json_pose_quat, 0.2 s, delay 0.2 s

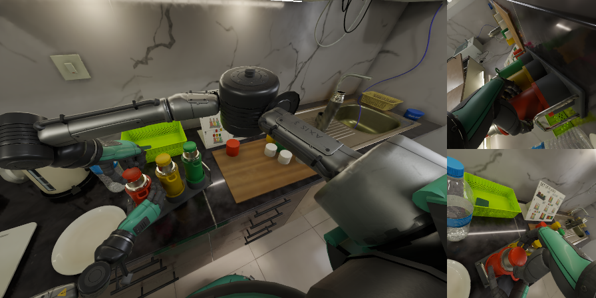R 440 100 221, 1 0 -100, 74 -67 0, 42, tips 11 18 124, 25 74 125, 6 75 125, -10 42 56, -22 42 51. L 433 99 106, 98 12 -17, -12 99 1, 61, tips 15 -8 124, 21 -84 125, 4 -85 125, -12 -85 122, -27 -84 109. Base. Head -23 40. Camera 94 -33 551, 68 -30 -67, -39 -92 1
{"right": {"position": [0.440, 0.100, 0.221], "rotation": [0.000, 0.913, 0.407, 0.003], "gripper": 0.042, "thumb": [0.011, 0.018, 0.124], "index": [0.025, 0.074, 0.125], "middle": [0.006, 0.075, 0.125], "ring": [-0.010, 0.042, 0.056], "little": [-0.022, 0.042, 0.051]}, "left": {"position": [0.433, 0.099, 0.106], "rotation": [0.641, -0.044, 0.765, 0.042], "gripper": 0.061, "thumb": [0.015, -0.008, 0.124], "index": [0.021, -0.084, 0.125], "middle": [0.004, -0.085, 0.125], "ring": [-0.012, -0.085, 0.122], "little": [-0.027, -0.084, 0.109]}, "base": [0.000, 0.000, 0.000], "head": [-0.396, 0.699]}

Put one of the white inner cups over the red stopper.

{"right": {"position": [0.439, 0.096, 0.243], "rotation": [0.000, 0.916, 0.400, 0.003], "gripper": 0.071, "thumb": [0.014, 0.002, 0.124], "index": [0.024, 0.092, 0.125], "middle": [0.006, 0.092, 0.125], "ring": [-0.010, 0.041, 0.062], "little": [-0.022, 0.040, 0.055]}, "left": {"position": [0.433, 0.098, 0.106], "rotation": [0.641, -0.047, 0.765, 0.042], "gripper": 0.046, "thumb": [0.017, -0.039, 0.119], "index": [0.021, -0.068, 0.124], "middle": [0.004, -0.077, 0.124], "ring": [-0.011, -0.080, 0.121], "little": [-0.027, -0.082, 0.110]}}
